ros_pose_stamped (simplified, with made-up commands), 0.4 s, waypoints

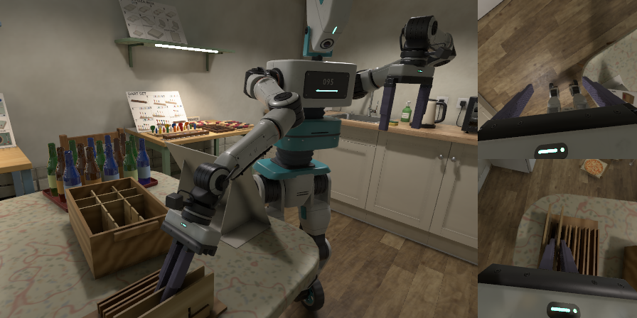R 517 -668 816, 20 -46 -86, -92 -40 0, 14. L 439 37 1129, 0 0 -100, 0 -100 0, 128. Base. Camera 994 -726 1250, -87 39 -28, 40 92 4
right_pose: {position: {x: 0.5174, y: -0.6677, z: 0.8164}, orientation: {x: 0.807, y: -0.529, z: 0.219, w: 0.142}}
right_gripper: {position: 0.0142}
left_pose: {position: {x: 0.4391, y: 0.0368, z: 1.1287}, orientation: {x: 1.000, y: 0.001, z: 0.000, w: 0.000}}
left_gripper: {position: 0.1280}
base: {forward: 0.0000, left: 0.0000, turn_left: 0.000}

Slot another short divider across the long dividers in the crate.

right_pose: {position: {x: 0.5176, y: -0.6679, z: 0.8162}, orientation: {x: 0.807, y: -0.530, z: 0.217, w: 0.142}}
right_gripper: {position: 0.0001}
base: {forward: -0.0002, left: 0.0000, turn_left: 0.000}
